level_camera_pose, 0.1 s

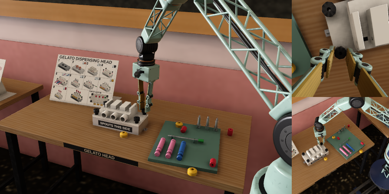R 8 656 1381, -1 100 0, -72 -1 69, 30. Base. Camera 765, 1 40 92, 100 -2 0
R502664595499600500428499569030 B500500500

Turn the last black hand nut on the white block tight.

R502664595499600500448499586023
